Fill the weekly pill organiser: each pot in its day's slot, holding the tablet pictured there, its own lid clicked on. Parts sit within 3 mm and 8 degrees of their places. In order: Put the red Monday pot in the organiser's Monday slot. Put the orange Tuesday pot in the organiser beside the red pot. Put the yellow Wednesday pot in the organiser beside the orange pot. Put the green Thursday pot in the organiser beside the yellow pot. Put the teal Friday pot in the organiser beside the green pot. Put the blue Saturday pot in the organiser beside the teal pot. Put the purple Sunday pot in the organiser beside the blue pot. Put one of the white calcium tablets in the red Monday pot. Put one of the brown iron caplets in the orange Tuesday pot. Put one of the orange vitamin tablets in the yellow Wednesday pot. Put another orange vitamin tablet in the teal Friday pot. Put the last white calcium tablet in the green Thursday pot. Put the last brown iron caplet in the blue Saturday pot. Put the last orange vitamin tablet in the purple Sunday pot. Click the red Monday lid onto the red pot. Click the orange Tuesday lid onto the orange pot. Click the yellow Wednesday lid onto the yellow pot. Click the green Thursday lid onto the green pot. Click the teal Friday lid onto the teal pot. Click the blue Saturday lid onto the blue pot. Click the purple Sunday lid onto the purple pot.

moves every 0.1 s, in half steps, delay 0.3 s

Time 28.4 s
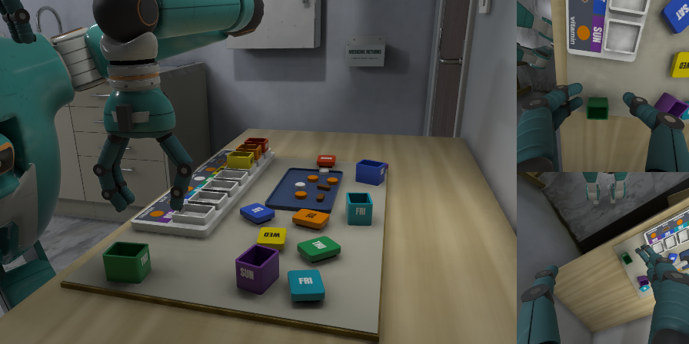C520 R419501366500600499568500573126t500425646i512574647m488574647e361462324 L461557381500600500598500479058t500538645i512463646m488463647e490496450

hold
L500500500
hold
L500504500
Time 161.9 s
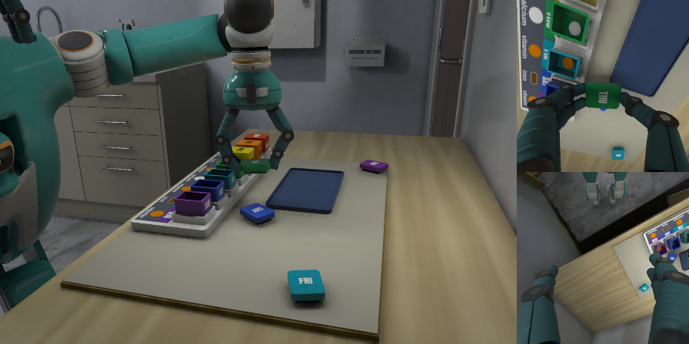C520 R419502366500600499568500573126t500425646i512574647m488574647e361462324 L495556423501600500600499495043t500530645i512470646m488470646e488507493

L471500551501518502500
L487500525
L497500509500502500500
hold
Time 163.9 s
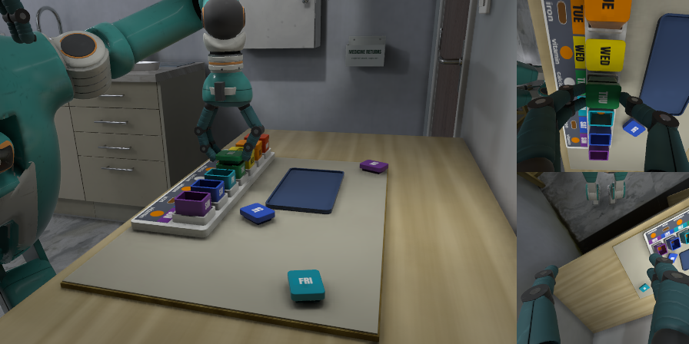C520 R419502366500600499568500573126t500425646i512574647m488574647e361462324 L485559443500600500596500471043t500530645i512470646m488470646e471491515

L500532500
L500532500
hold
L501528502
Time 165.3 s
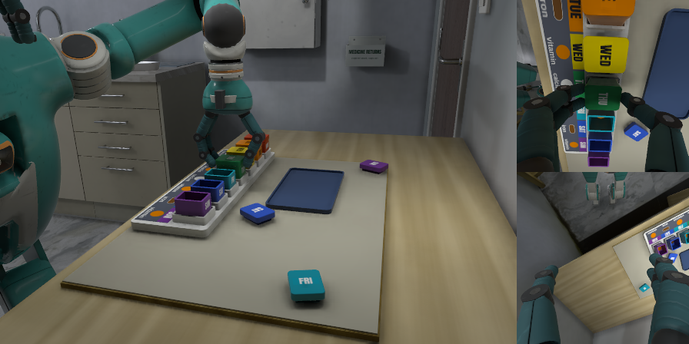C520 R419502366500600499568500573126t500425646i512574647m488574647e361462324 L485562443500600500596500471049t500533644i512468645m488468645e471492515

L503470489500504500500
L507462475500510500500
L519468444500524500500i500499500
L527482417500536500500e574560421
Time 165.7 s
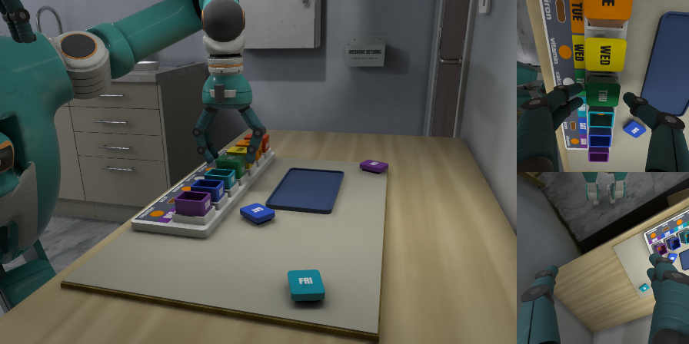C520 R419502366500600499568500573126t500425646i512574647m488574647e361462324 L485559443500600500596500471058t500538645i512463646m488463646e471491515

L532492400500542500500e575562402
L532496398500542500500e563556397
L530500401500542500500e550546395
L530500401499542498500
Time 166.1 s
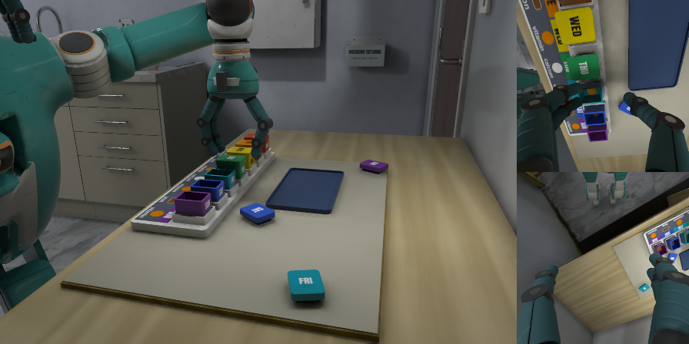C520 R419502367500600499568500573126t500425646i512574647m488574647e361462324 L489553429500600500588500453059t500539645i512463646m488463646e481499506

L530500401499542498500
L530500401499542498500
L530500401499542498500e508506397
L530500401499542498500e500492404
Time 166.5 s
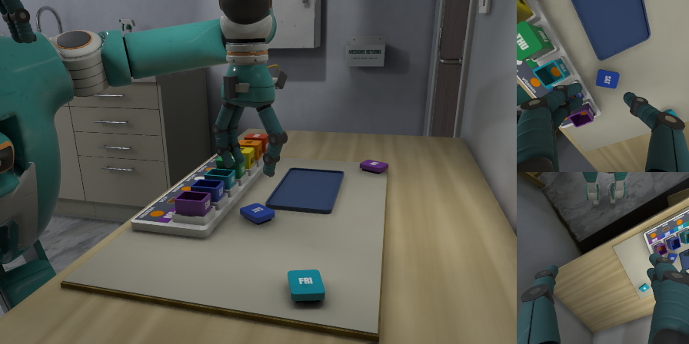C520 R419502367500600499568500573126t500425646i512574647m488574647e361462324 L496553408500600500569500428059t500539645i512463646m488463646e492509483

L533498402499540498500e493490402
L532500400498540499500
L532504400498542499500
L531510403498542499500
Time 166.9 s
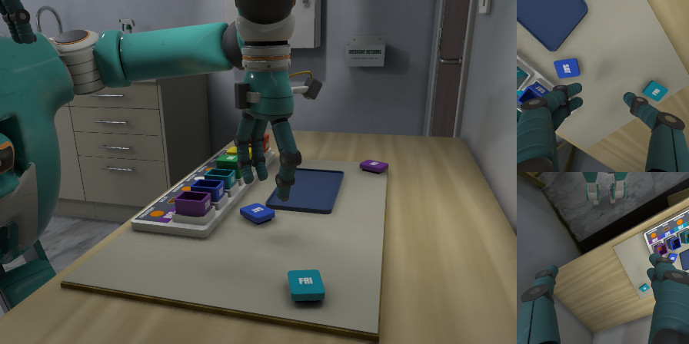C520 R419502366500600499568500573126t500425646i512574647m488574647e361462324 L503553386500600501543501410059t500539645i512463646m488463646e494511460

L528530414499536498500
L523552430499528498500
L515558460498516499500
L509550487498506499500
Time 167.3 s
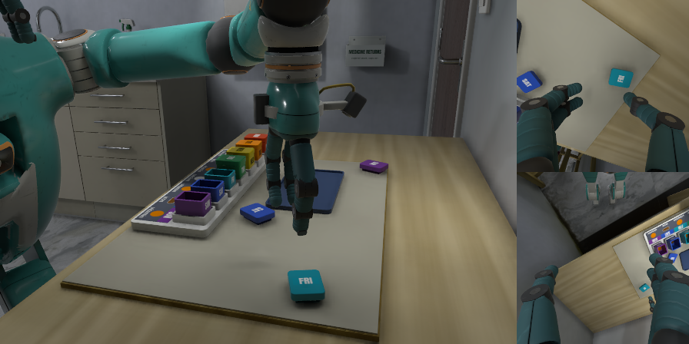C520 R419502366500600499568500573126t500425646i512574647m488574647e361463324 L509555365499600500514500401059t500539645i512463646m488463646e489511437

L504528501
hold
hold
L498518501500500500500
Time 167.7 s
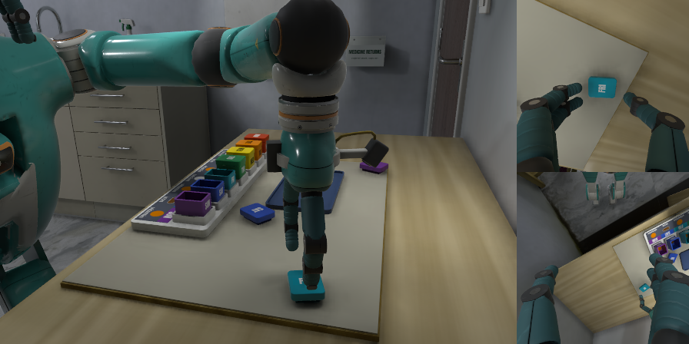C520 R419502366500600499568500573126t500425646i512574647m488574647e361463324 L512566358500600500504500400059t500539645i512463646m488463646e485515426

L499534502500502500500
L499536502
L500526500
L500516500
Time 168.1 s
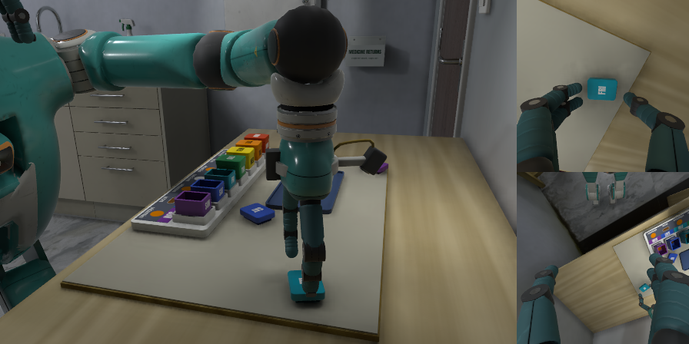C520 R419502366500600499568500573126t500425646i512574647m488574647e361463324 L512568358500600500504500400059t500539645i512463646m488463646e485516427

hold
hold
Lt500496500i500504500m500504500
Lt500495500i500505500m500505500
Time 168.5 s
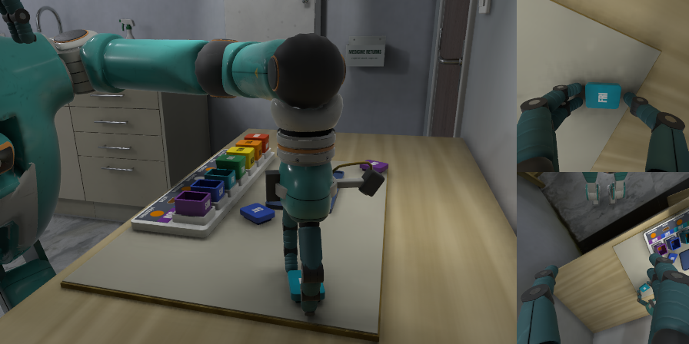C520 R419502366500600499568500573126t500425646i512574647m488574647e361463324 L512573358500600500503500400059t500539645i512463646m488463646e485519428

Lt500495500
Lt500495500i500505500m500505500
Lt500495500i500505500m500505500
Lt500495500m500505500
Lt500499500i500500501m500501500
Lt500490498i500506499m500507499
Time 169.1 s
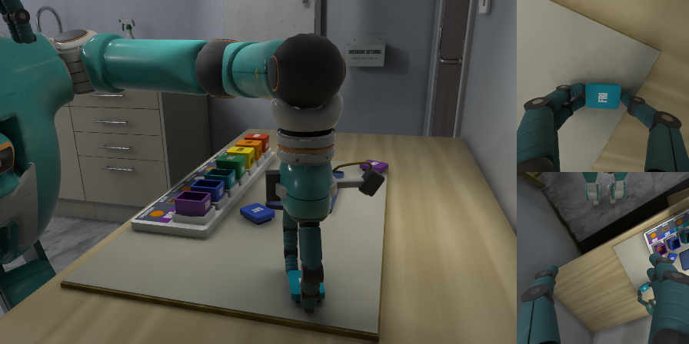C520 R419502366500600499568500573126t500425646i512574647m488574647e361463324 L512573358500600500503500400049t500534645i512467646m488468647e485519428

Lt500481495i500514497m500514497
Lt500475492i500519495m500519495
L500496500t500477492
L500476500t500476491i500520494m500521494
L499450502500502500500t500476492
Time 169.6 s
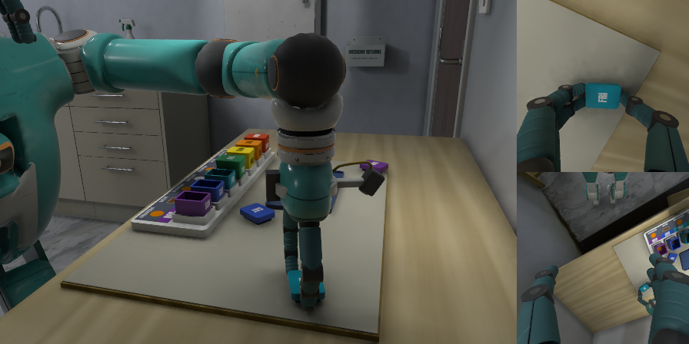C520 R419502366500600499568500573126t500425646i512574647m488574647e361463324 L512573358500600500503500400044t500531645i512469647m488469647e485519428

L492432521500516500500
L482428543500532500500
L471448569500550500500
L464474586501566502500
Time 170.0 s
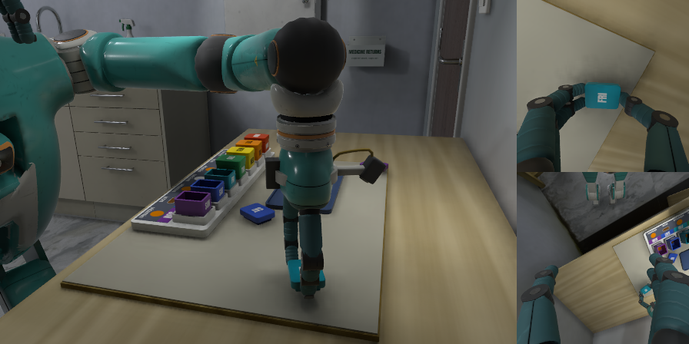C520 R419502366500600499568500573126t500425646i512574647m488574647e361463324 L512568359500600500502500400043t500530645i512470646m488470647e485516428

L460494596502572501500
L458500596500574500500
L458502596501574502500
L458502596501574502500
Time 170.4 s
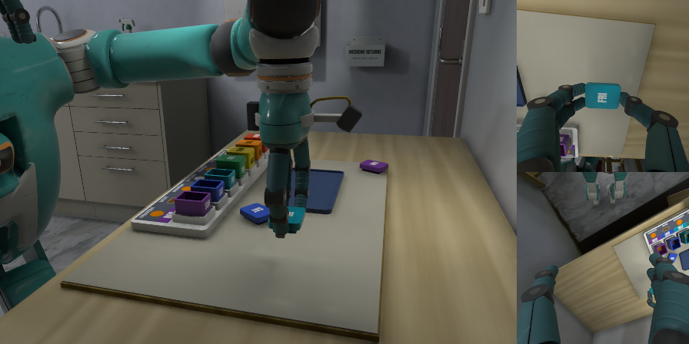C520 R419502366500600499568500573126t500425646i512574647m488574647e361463324 L506557372500600500468500405043t500530645i512470646m488470647e491512443

L458502594501572502500
L460502594501572502500
L460502596502574501500
L460502596502574501500
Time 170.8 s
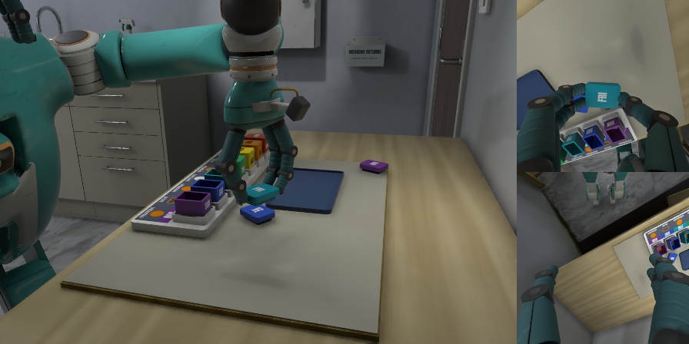C520 R419502366500600499568500573126t500425646i512574647m488574647e361463324 L497556392501600499424500435043t500530645i512470646m488470647e494512465

L458502594501572502500e466464600
L460502589501568502500
L468500573500556500500
L480500550500540500500
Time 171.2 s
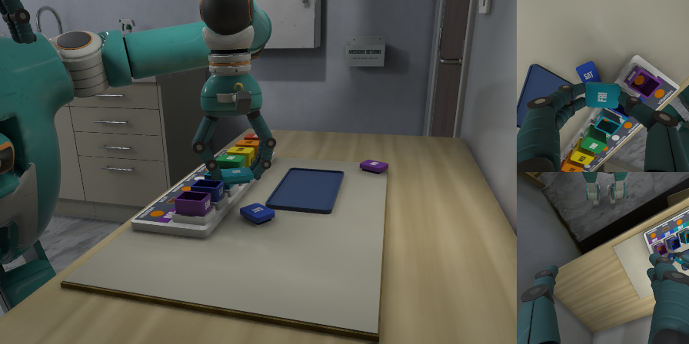C520 R419502366500600499568500573126t500425646i512574647m488574647e361463324 L488556413501600500401501484043t500530645i512470646m488470647e491509486

L489500526501520502500
L496500507501506502500
hold
L502500499
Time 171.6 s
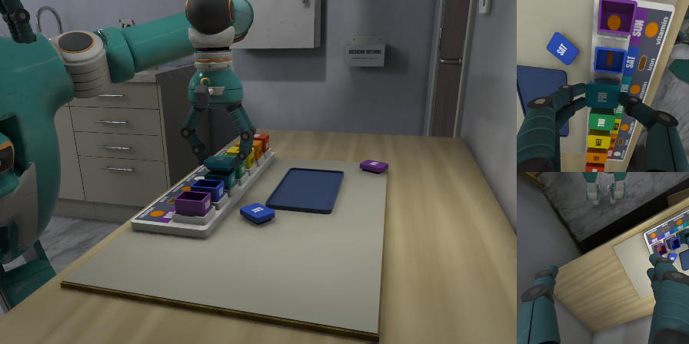C520 R419502367500600499568500573126t500425646i512574647m488574647e361463324 L481556429501600500403501525043t500530645i512470646m488470647e483501503

hold
L501506502
L501514504500498500500
L501516504
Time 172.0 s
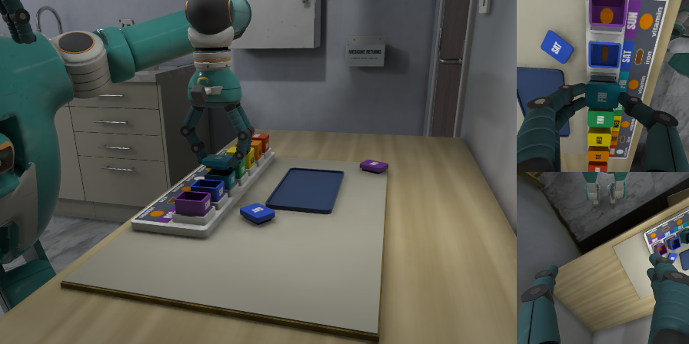C520 R419502366500600499568500573126t500425646i512574647m488574647e361462324 L481556430500600500404500528043t500530645i512470646m488470647e482500504

L501516502
L500520500
L499524498
L500526500
